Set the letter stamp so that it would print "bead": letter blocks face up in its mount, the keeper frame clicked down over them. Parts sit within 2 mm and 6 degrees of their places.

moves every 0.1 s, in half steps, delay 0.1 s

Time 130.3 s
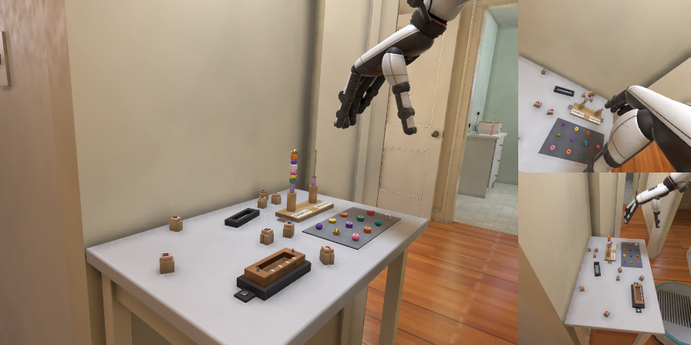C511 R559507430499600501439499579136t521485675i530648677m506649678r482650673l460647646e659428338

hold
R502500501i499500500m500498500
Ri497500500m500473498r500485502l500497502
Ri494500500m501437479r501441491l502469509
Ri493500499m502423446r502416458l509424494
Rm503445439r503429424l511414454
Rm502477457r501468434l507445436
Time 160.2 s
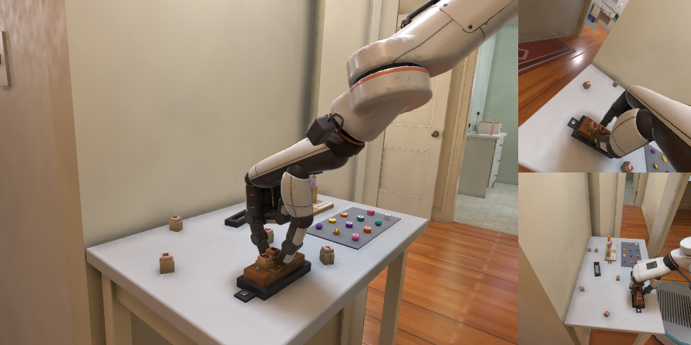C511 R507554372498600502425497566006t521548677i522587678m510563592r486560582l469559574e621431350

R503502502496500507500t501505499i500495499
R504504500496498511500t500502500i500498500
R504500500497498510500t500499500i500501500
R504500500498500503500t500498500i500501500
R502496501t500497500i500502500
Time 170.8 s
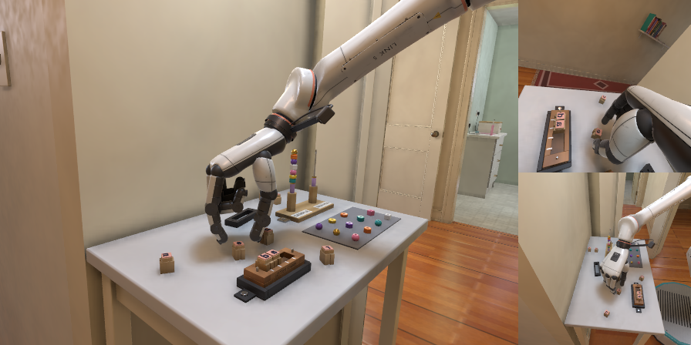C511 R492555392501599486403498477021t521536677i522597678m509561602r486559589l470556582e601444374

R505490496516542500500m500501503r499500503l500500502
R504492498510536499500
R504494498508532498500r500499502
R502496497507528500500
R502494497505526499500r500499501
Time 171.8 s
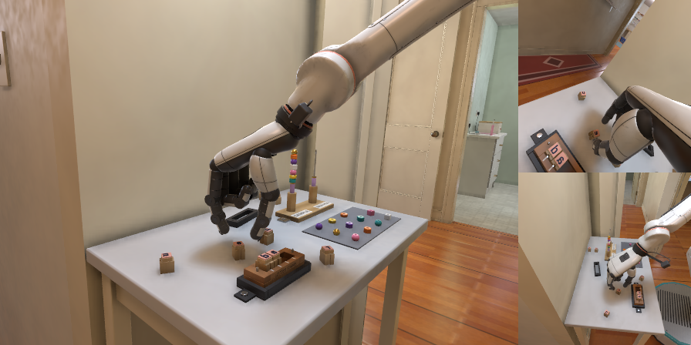C511 R492552391498600499407499536022t521536677i522598678m509562605r486557593l469555585e611435360

R503496499503526499500
R503496499503528499500
R503496499503536499500
R503496499503544499500
R503494499504548500500
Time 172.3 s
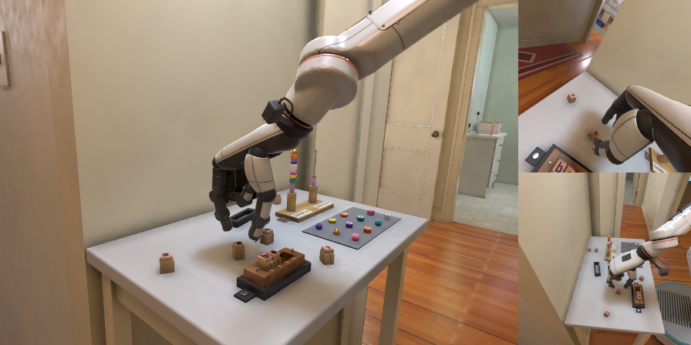C511 R492551391498600500422499562022t521536677i522598678m509562605r486557593l469555585e610435357

R503494499504552500500
R503498499504548500500
R503504499506540501500
R504512498507528500500
R504516498505518499500
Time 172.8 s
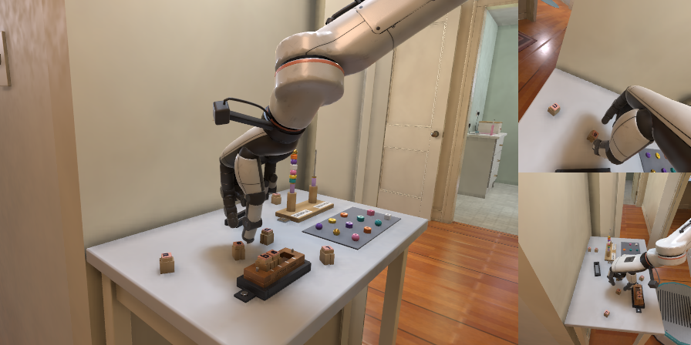C511 R492552391497600504456494590022t521536677i522598678m509562605r486557593l469555585e603438353

R504514498
hold
hold
hold
R502512501498506499500t500504500i500496500
R503526499498510499500t500505500i500495500
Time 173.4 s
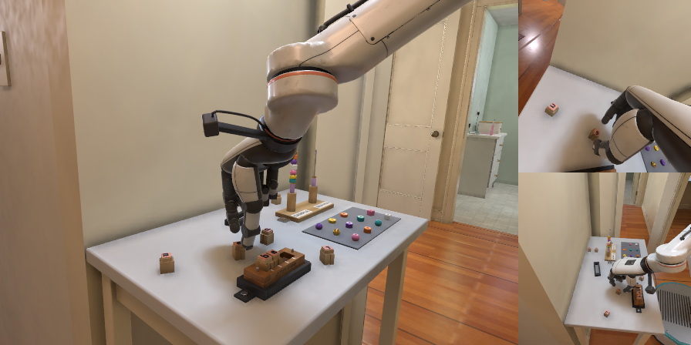C511 R492554391497600506460494591022t521536677i522598678m509562605r486557593l469555585e600440353

R503528499
R503520499500502500500t500504500i500495500
R503510499t500504500i500495500
R503504499t500504500i500495500
Rt500504500i500494500
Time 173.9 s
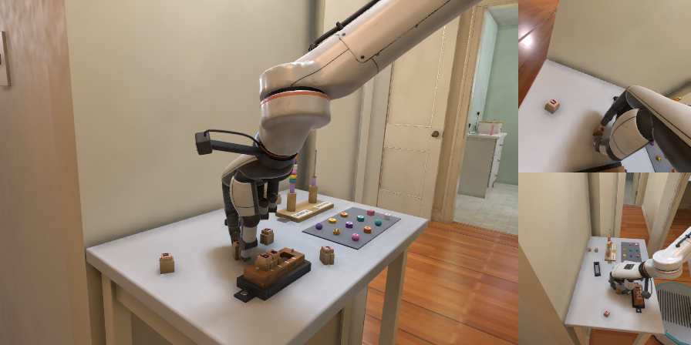C511 R493560391498600505464495593012t522542677i522591678m509562605r486557593l469555585e597442353

Rt500504500i500495500
Rt499504500i500494500
Rt500501499i500497499
Rt500505498i501494498m500500498r500500498l501500498
Rt501506498i501494498m500500495r500500496l501501496
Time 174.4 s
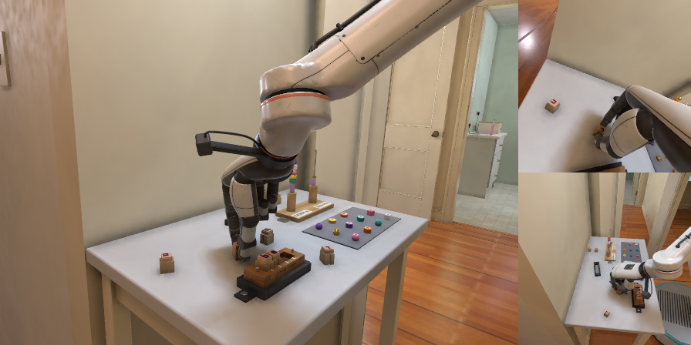C511 R493560391498600505464495593007t521546677i522586679m509562605r486557593l469555585e597442353

Rt501508498r500500496
Rm500500495r500500496l501501496
R502494501i501494498m500500496r500501496l501501497
R504480498500498500500t501506499m500500496r500501496l501501497
R507464495498496499500m500500496r500501496l500501497
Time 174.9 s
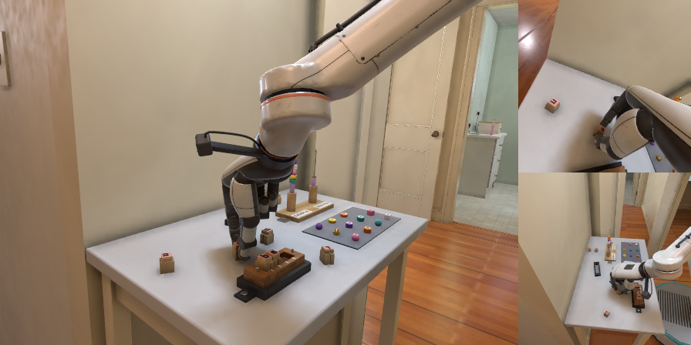C511 R493560391498600505464495593006t521546676i522585678m509562599r486558587l470557579e597442353

R519460488497488498500m500500496r500501496l500501497
R530464480492478498500m500500496l500501497
R536468474490472497500
R538470471490470494500m500501498r499502498
R539472469488470493500
